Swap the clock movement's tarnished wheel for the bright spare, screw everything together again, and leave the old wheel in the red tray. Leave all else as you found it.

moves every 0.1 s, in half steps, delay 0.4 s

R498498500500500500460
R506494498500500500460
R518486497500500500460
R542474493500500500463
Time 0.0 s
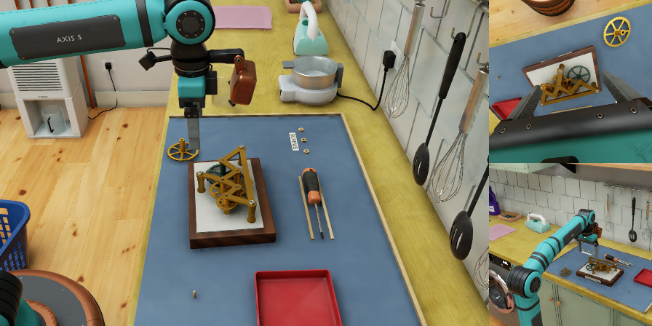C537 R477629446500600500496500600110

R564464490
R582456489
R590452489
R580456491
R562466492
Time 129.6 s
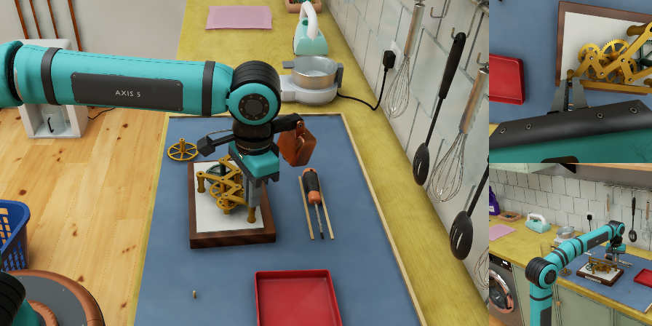C537 R505650416500600500438500579009

R498498501500354500500
R498498500500352500500
R498498500500352500500
R497498501500352500500
R497498501500354500500
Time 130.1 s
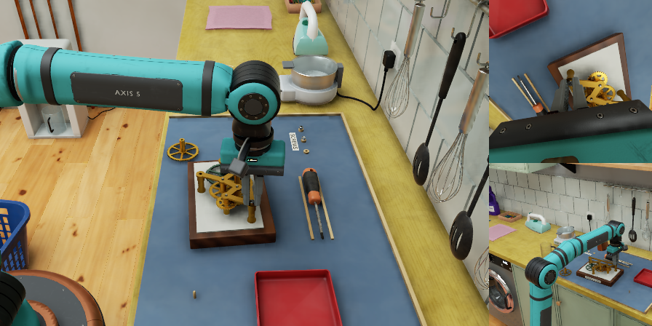C537 R505650416500600500400500497009

R497498500500380500508
R498498501500424500500
hold
hold
R498498501500524500500
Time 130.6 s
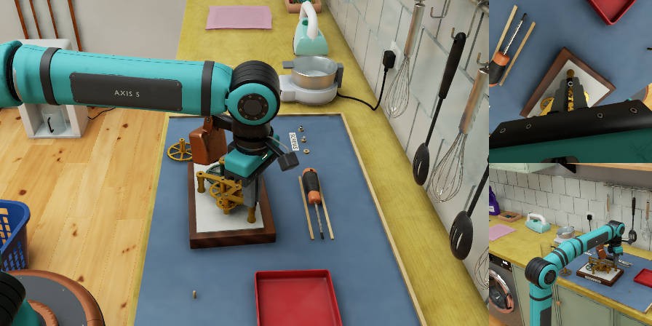C537 R505650416501600500460501408017

R498498499500568500500
R498498499500612500500
R497498499500638500500
R498498501500646500500
R499498501500646500500
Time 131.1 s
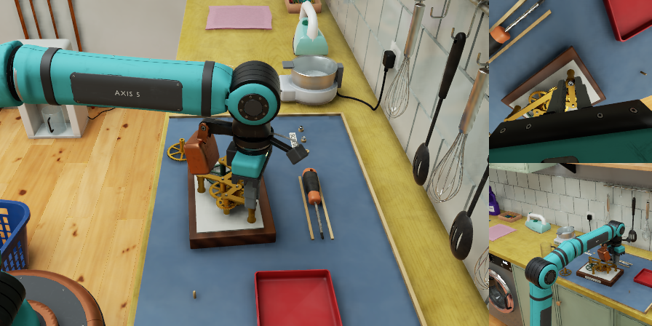C537 R505650416500600500463500407017

R497496500500646500500
R497496501500646500500
R498496500500646500500
R498498500500646500500
R498498500500648500500
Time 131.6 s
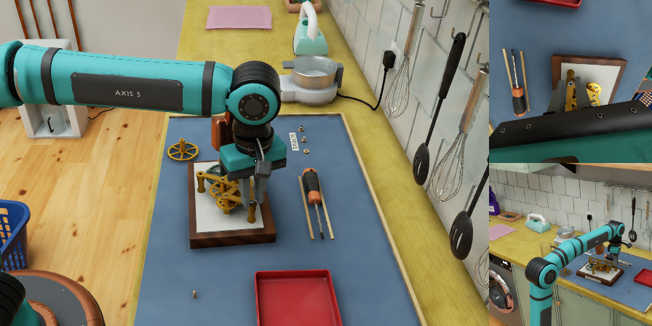C537 R505650416500600500402500481017

R498498501499648498500
R497498500499648498500
R497498500500646497500
R497498501501646498500
R498498501500646500500
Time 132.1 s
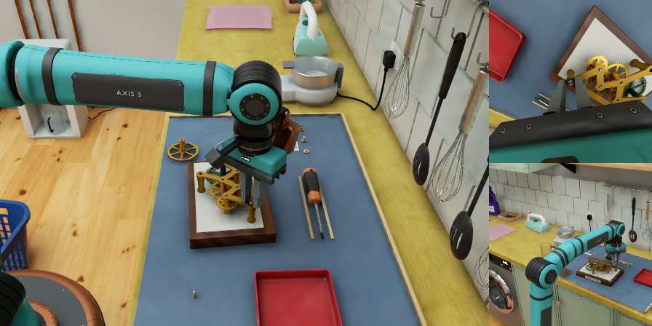C537 R505650416499600500434500575017

R498498500500646500500
R498498500500646500500
R498498501500646500500
R498496501500646500500
R499498501500648500500
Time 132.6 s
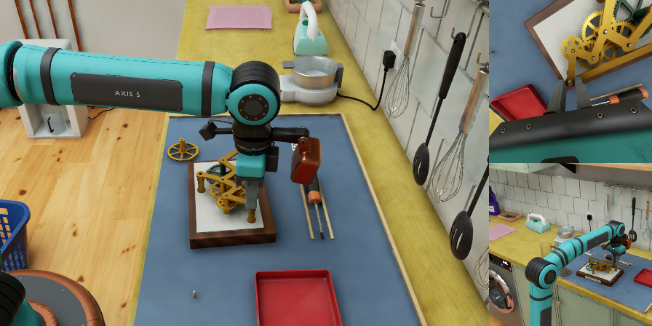C537 R505650416500600500532500595017

R498498499499648502500
R497498501499646502500
R498498500500646500500
R498498500500646500500
R498498500500646500500
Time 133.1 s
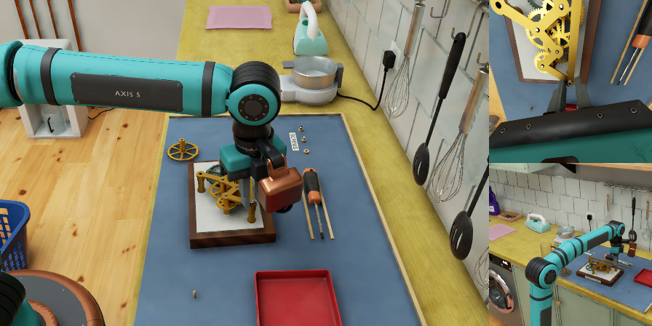C537 R505650416500600501598500520017

R498498501500646500500
R498498501500646500500
R497498500500622500500
R497496501500578500500
hold
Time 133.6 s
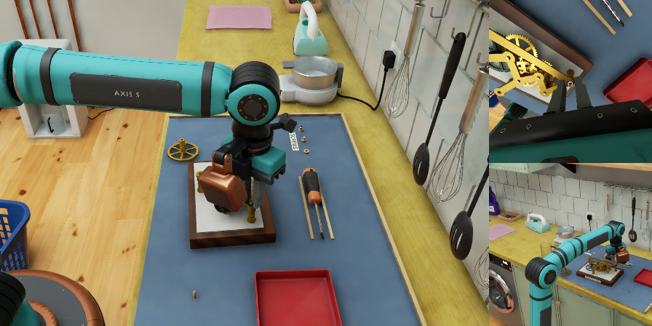C537 R505650416500600500567500425017

hold
R498498500
hold
hold
hold
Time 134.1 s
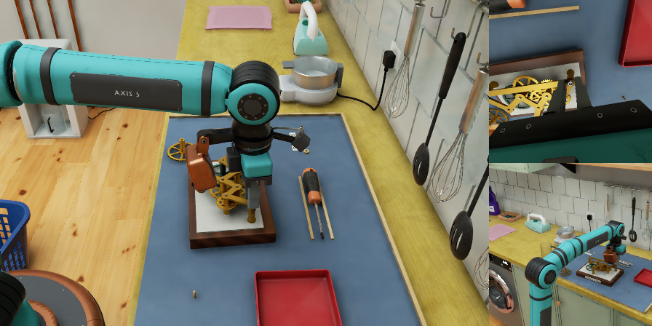C537 R505650416500600500518500402017

hold
R498500502
hold
hold
hold
R498496500500500500490
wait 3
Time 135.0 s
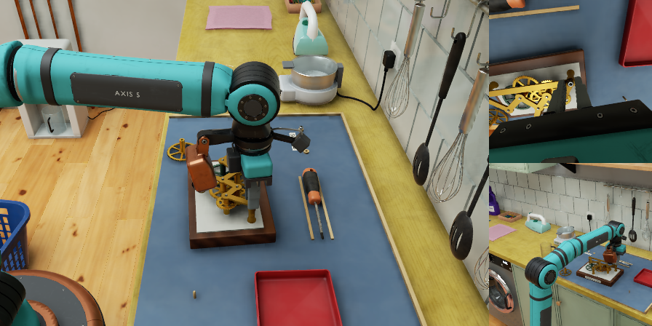C537 R505651416500600500518500402017

R498496500500494500497
R498496500500454500497
R498496500500408500497
R498496500500372500497
R497496501500358500497
R497496501500354500497
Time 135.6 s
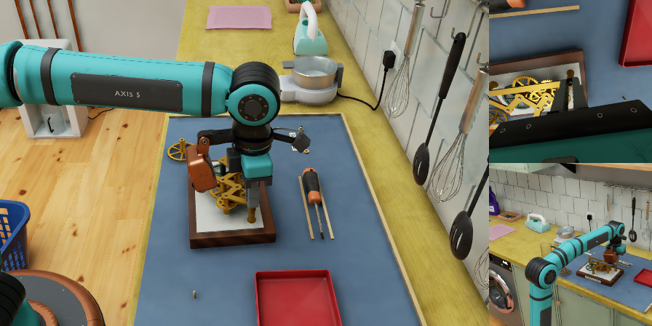C537 R505651416500600500523500403010

R497496500500354500497
R498496501500354500497
R498496501499354498497
R498496500500352498497
R498496500500352498497
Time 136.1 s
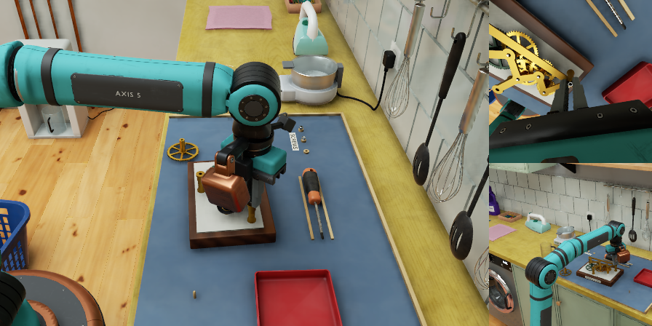C537 R505651416500600500593500463010

R498496500500352500500
R497496501500354500497
R497496500500354500497
R498496501502354499500
R498496501502354499497
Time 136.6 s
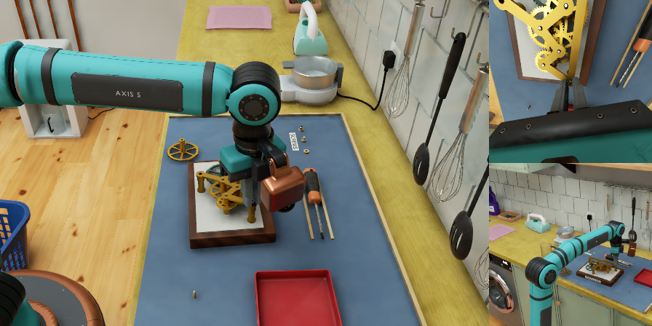C537 R505651416500600500584500554010

R498496501502354499497
R498496500500354500500
R498496500500354500497
R497496501500352500500
R497496501500352500497
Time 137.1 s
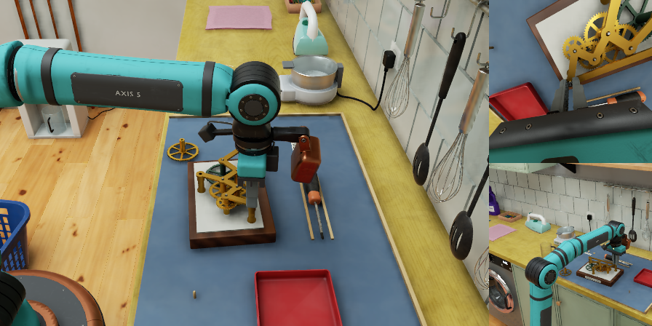C537 R505651416500600500486500599010

R497496500500352500500
R498496501501354502497
R498496501501354502497
R498496500500354500497
R498496500500354500500
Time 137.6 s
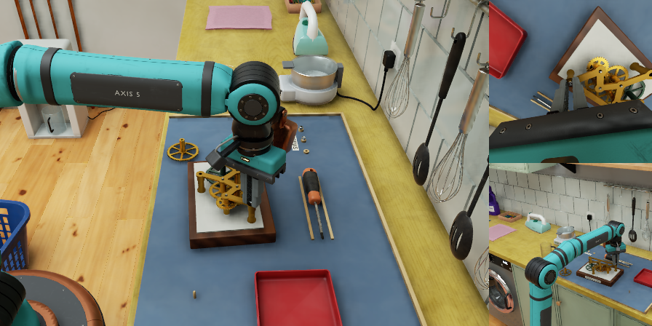C537 R505651416501600500407501537010

R498496500500354500497
R497496501500354500500
R497496500500360500508
R497498500500400500500
R498498501498444501500
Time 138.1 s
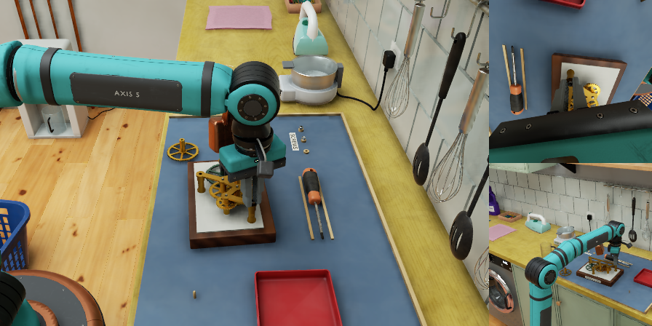C537 R505651416500600500421500439010

hold
R498498501498504501500
R498496501500546500500
R498496501500592500500
R498498501500628500500
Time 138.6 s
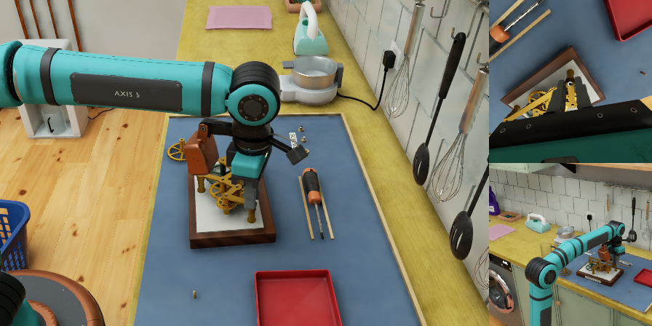C537 R505651416500600500475500403018

R498498501500644500500
R497498500500646500500
R497498500500648500500
R498498499500646500500
R498498499501646498500
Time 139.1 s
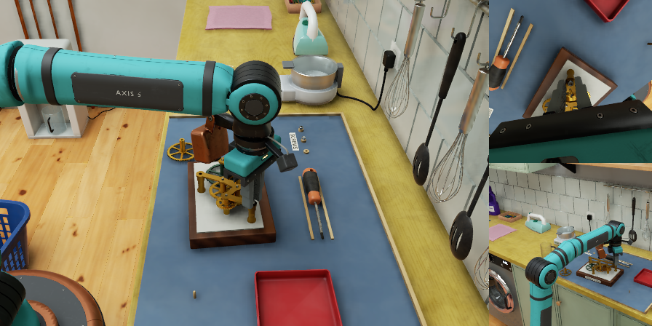C537 R505650416500600500425500434018

R498496500500646498500
R498496500500648498500
R498496501500648500500
R498498501500646500500
R497498500500646500500
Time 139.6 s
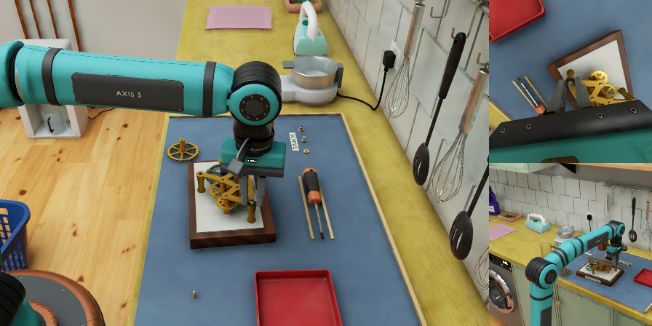C537 R505651416500600500402500522018

R497498500500646500500
R497498501500646500500
R498498502500646500500
R498498500498646500500
R498498500498648500500
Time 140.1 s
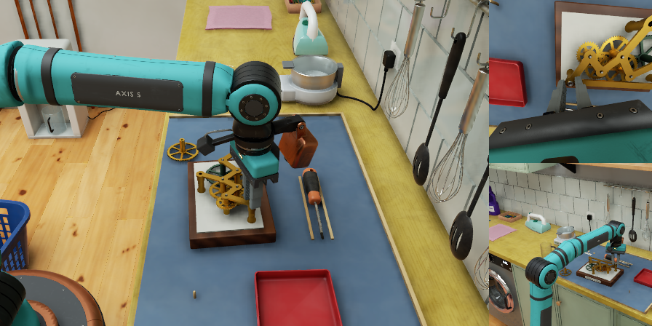C537 R505650416500600501480499598018

R498498501498648501500
R498498501500648500500
R497498500500646500500
R498496499500646500500
R498496499500646500500
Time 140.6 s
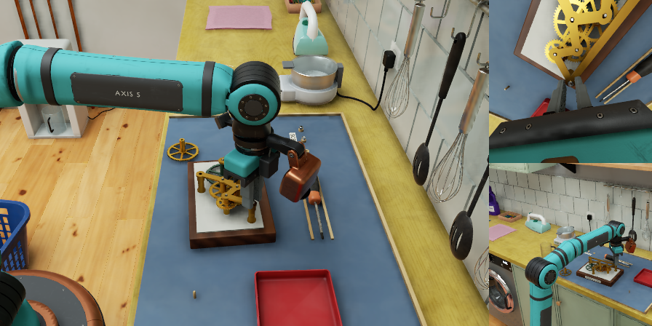C537 R505650416500600500575500566018

R498498500500646500500
R498498500500646500500
R498498501500646500500
R498498501500646500500
R499498501500640500500
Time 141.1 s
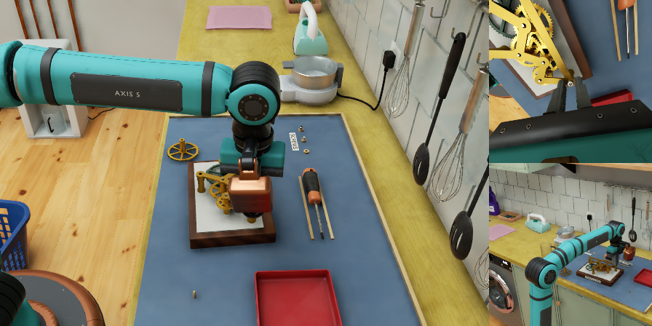C537 R505650416500600500595500468018

R497498500500600500500
R498498499502556501500
hold
R498498500
hold
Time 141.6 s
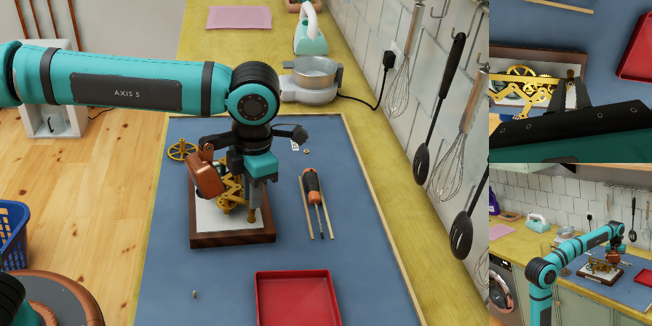C537 R505650416501600500526500403018

hold
R498496502498500500490
hold
hold
hold
R498496500500474500497
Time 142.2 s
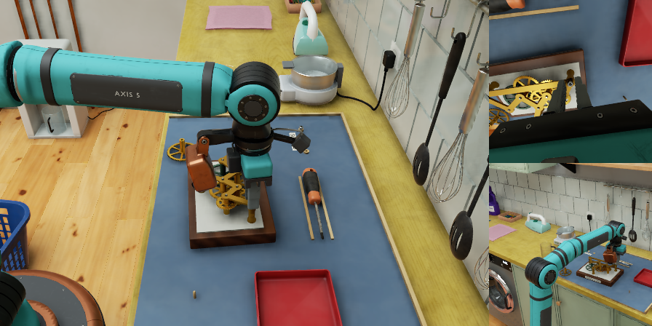C537 R505651416500600501517501402016

R498496500500430500497
R498496500500388500497
R498496499500362500497
R497496501500354500497
R497496500500352500497
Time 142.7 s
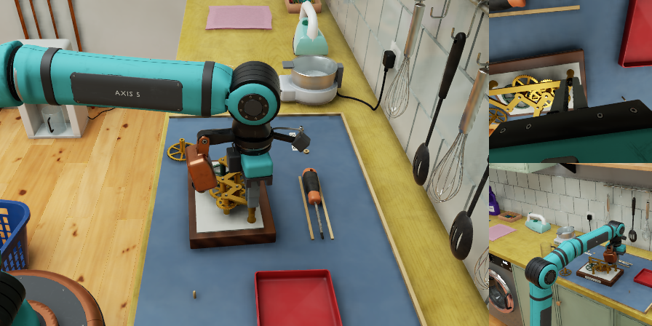C537 R505650416500600500529500404010

R498496501500354500497
R498496501500354500497
R498496501500354500497
R498496500500354500500
R498496500500354500500
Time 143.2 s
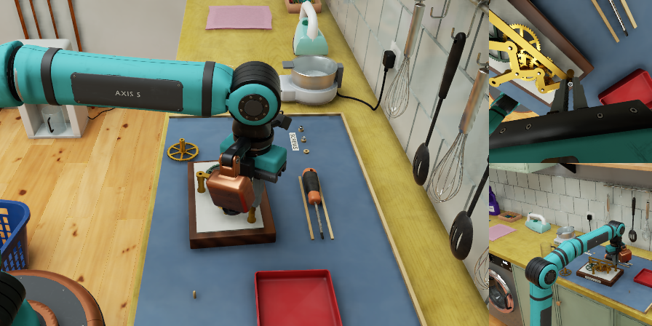C537 R505650416500600500593500464010

R497496501501354498500
R497496501501352498500
R497496500501352499500
R498496501500352500500
R498496501500354500500
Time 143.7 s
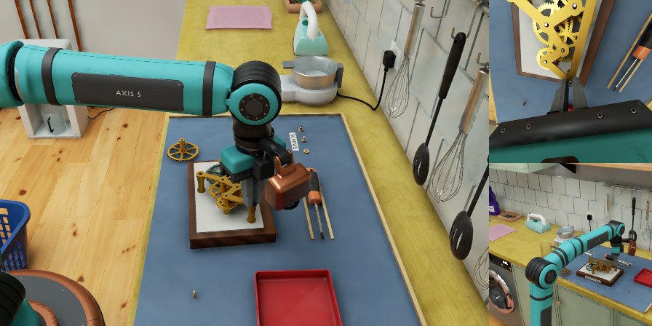C537 R505650416500600500572500570010

R498496500500354500500
R498496500502354500500
R498496500500354500500
R497496501500354500500
R497496500500354500500
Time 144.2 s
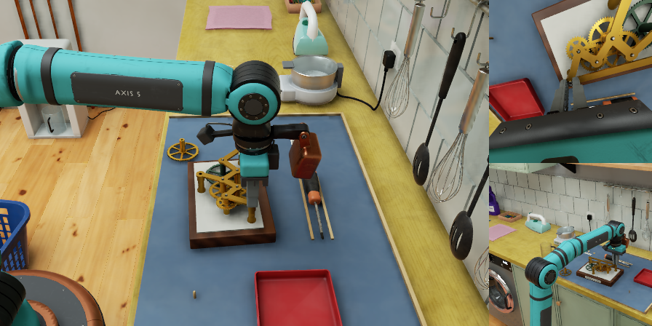C537 R505650416500600500476500597010

R497496500500352500500
R497496499500352500500
R498496501500354500500
R498496500500354500500
R498496500500354500500
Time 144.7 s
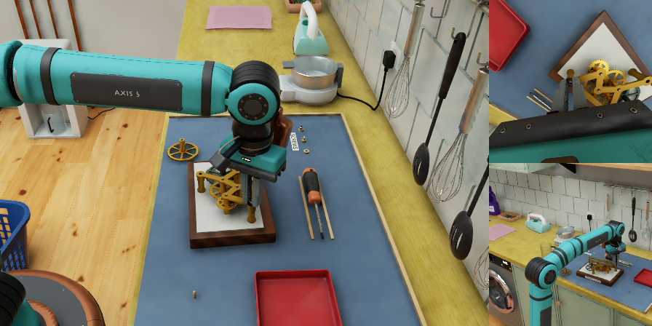C537 R505650416500600500407500538010

R498496499500352500500
R497496501500354500500
R497496500499378499510
R497496499497424499508
R498498501498466501500
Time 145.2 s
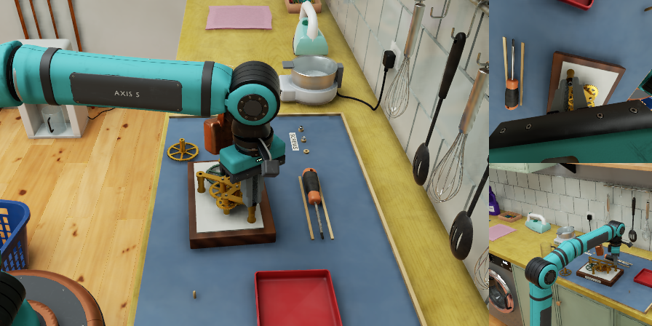C537 R505650416500600501428501431010

hold
R500500500500522500500
R498498501500566500500
R498496501500606500500
R498496501500630500500
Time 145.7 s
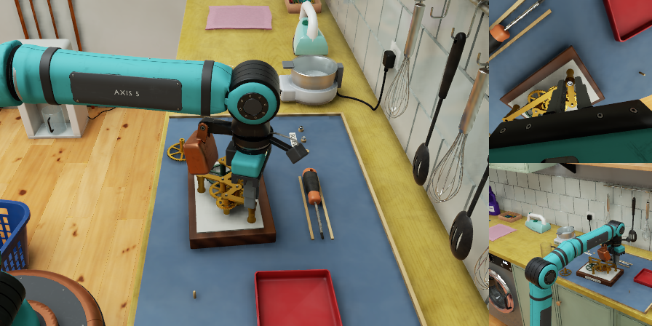C537 R504650416500600500475500403018

R498498501500638500500
R497498500500638500500
R497498500500638500500
R498498499501638498500
R498498499501640498500
